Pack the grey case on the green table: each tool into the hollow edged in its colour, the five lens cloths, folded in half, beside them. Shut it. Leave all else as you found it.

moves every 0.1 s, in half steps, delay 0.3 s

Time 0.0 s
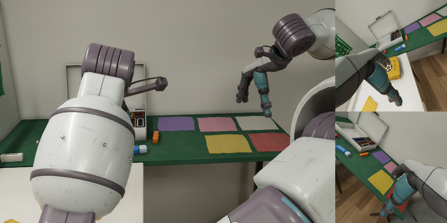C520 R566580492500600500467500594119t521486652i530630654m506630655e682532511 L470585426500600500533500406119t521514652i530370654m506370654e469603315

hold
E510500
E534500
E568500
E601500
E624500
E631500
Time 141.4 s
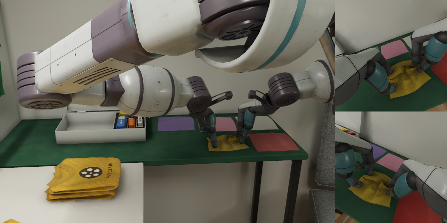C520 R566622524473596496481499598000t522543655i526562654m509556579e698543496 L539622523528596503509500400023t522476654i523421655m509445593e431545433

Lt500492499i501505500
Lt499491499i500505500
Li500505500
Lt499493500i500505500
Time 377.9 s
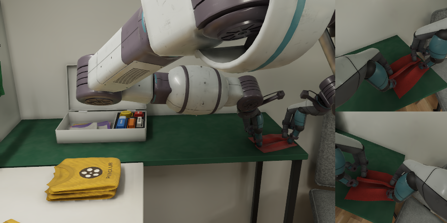C520 R609622523473596496491501600008t522540652i523583654m509554583e722508479 L579622521528596499505498400011t521464653i523421655m508446593e457551458

Rt499494501i499502501m499500508 Li500502499
hold
Rt500495500m500499504 Li500501500
R500500500m500500503
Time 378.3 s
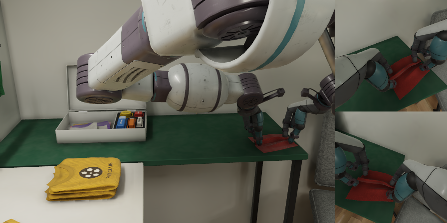C520 R609621523473596496491502600010t522538653i523583654m509554586e722506479 L579620521528596499505498400013t521465653i523418655m508446593e457550458

R499500502t500504500i500497500 L500500500500498500500t500498500i500501500
R499500507502492501500t500502500m500501501 L502500501502490501500i500502500
R500500513502482501500t500505499i501494499m500501499 L504500501502482501500t501494499i501505499m500500497e517516501
R498500514502478501500t500501500i500497500m500501500 L506502502504480501500t500499500i500501500m501500500
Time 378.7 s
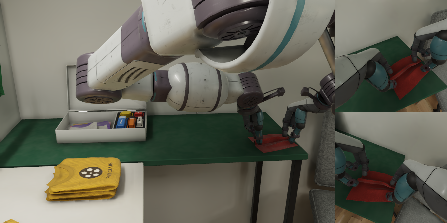C520 R609620523473596496491502600016t521533653i523584655m509554593e722506479 L579620521528596499506498400012t521465653i523419655m508446593e457550458

R498500514502480501500i500498500 L506500502504480501500t500501500m500500501
R499506507502488501500t500503500i500496499m500500499 L504508501
R500508503t500501500i500499500m500500501 L502510501
R500512500 L499512502
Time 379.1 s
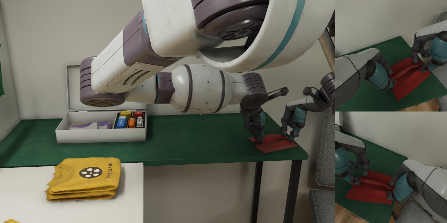C520 R609620526473596494479500598011t522536653i523580655m509555592e722504479 L580620522527596504517500401007t521461653i524422654m509446592e460554458

R500510500m500500501 L500510500
R500510500 L500508500
R500508500 L501508498
Le500498503
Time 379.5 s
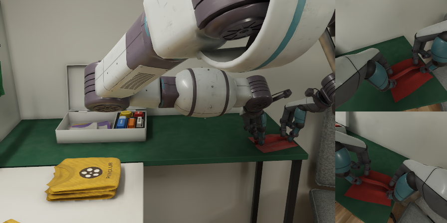C520 R609622526473596493476500597009t522537653i523579655m509555593e722505479 L580622522527596506521500402010t521463653i523421655m508446593e461556457

hold
hold
Ri500499500 Lt500502501
Rt500503501i501495500 L500506500498498499500t500498500i500503500
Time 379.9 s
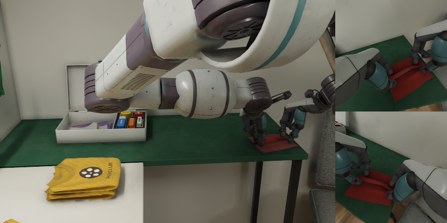C520 R609622526473596493476500597009t522537653i523579655m509555593e722505479 L580622522527596506521500402009t521462653i523421655m508446593e461556458

R499506502501500498500t500504500i501494500 L500506500496498499500t500497500i500504500
Rt500505500i501493500 L500506500497500500500t500496500i500505500
R498506506t499506500i500494500 L501506498i501506500
R499506507502500501500i501494500 L503506497t500497501i501507500
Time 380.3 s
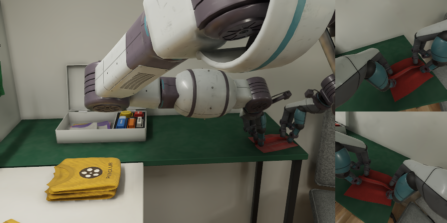C520 R609622526473596493476500597007t522538653i524577655m509555593e722505479 L580622522527596505521499402008t521462653i523421655m508446593e461556458

R498508509t500508499i501493500 L502508494497500500500t500497500i501508499
R498508509t500511498i501494499 L504508493496500499500t500496500i501510499
R499508510i501494499 Lt500495500i501510499
R499508510t500511499i501495499 L504508495i501510499
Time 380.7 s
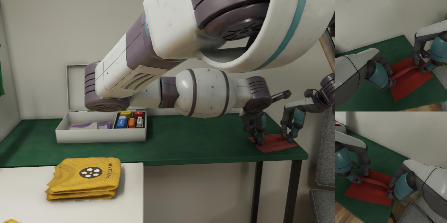C520 R609622527473596493475500597003t521538655i525568656m509555593e722506479 L580622521527596505521499402002t522457653i524424656m508446593e462556458

R498508509 Lt500496500i502511498
Rt499509499 Lt500495500i502511498
Rt500512498
Rt500511498i500501500 Lt500499500i501505499
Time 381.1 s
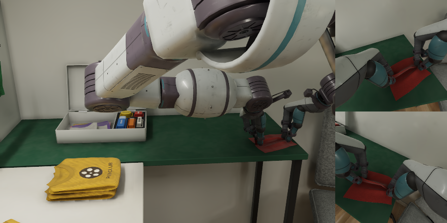C520 R609622528473596493475500597000t522542655i526562654m509555593e722506479 L581622521527596504521498402000t522453654i524429657m508446593e462556458

Rt500512497i500497499m500500499 Lt500494498i501510497m500500498
Rt501515495i501493497m500499496 Lt500490497i502514496m500501496
Ri501492497
Rm500500496 Lm501500496
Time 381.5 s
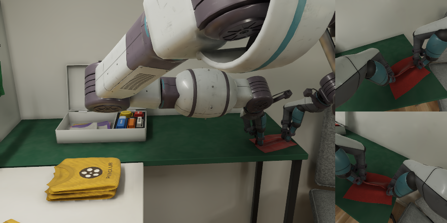C520 R609622528473596493475500597000t522545655i526563654m509555593e722506479 L581622520527596504521498402000t522451654i525432656m508446593e462556458

Rm500500496 L501506498m501500496
Rm500500496 Lm500500496
Rm500500496 Lm500500496
R500506503m500500496 Lm500500496
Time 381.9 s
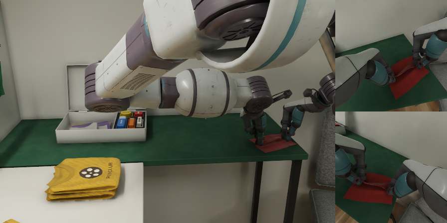C520 R609622528473596493476500597000t522547654i526562654m509554589e722506479 L581622520527596503521497402000t522451654i525433656m509446588e462556458

R500500503m500500496 Lm500500496
R500494503m500500496 L501504498m500500496
R499488502 L501502498m500499497
R498484499i501493498m500501498 L501500498
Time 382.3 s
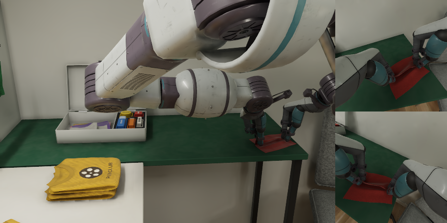C520 R609622528473596494476500597000t522547654i526562654m509554583e722506479 L581622520527596503521497402000t522451654i525433656m509446583e462556458

Ri501492497m500502498 Li502513496m500498499
R500496500
Lt500492497i501510497
Rt501512497i501494498 Lt500494498i501508498m500500502
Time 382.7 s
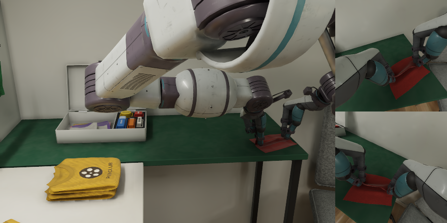C520 R608620528473596494476499597000t521548654i525563655m509555579e722504479 L581622520527596503521497402000t522451654i525434656m509445579e462556458

Ri501493498 Lm500501504
Rt500507498i500498499m500500501 Lm500501504
Rt500503499i500499500m500499502 L500500500m500501503
R500498500t501495499i499512502m500499506 L500498500m500500502
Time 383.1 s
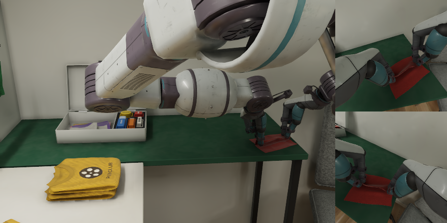C520 R608620528473596494476499597000t521549654i525564655m509556579e722504479 L581622520527596503521497402000t522452654i525434655m509444580e462556458

R500496500t501487499i498519501m500500507 L500494500
R500496500t501483499i498520501m500498510 L500492500m500500501
R501496498i498515499m500499509 L500492500
R500496500i499509499m500499505 L500494500
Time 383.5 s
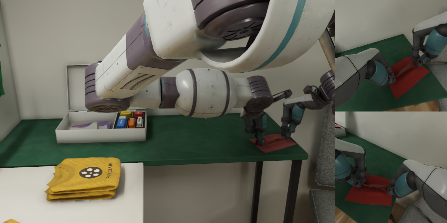C520 R608619528473596494476499597000t521546654i525567656m509555583e722504479 L581622520527596503521497402000t522452654i525434655m509445584e461556458

R500496500m500501503 L500494500502500501500
R500496500 L500494500
R500496500m500500501 L500494500
R500494500 L500492500e497492503
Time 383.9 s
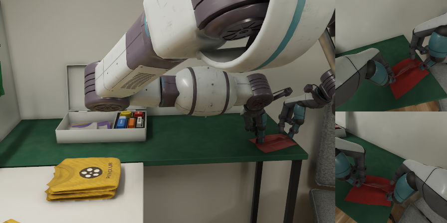C520 R608618528473596494476499597019t521530653i523586655m509554592e723503479 L581620520527596503521497402000t522452654i525434655m509446584e461556458

L501494498e497492503
R500494500 L501492498501500498500e497494503
L501494498
R500494500 L500492500
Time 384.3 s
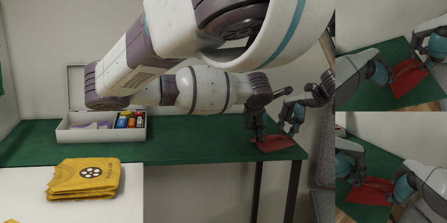C520 R609617528473596494476499597020t521530653i523587655m509554593e723502479 L581618520527596504521498402000t522452654i525434655m509446584e461554459

L500494500502500501500
hold
hold
hold
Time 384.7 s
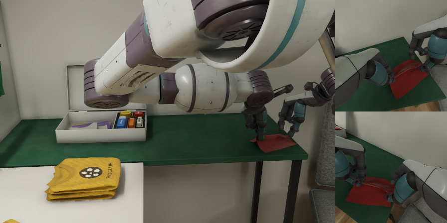C520 R608616528473596494476499597020t521530653i523587655m509554593e723501479 L581617520527596505521499402000t522452654i525434655m509446584e461554459

L499498502
L499496502498498499500
L502492501500498497500
L502490501500496497500
L502490501500496497500
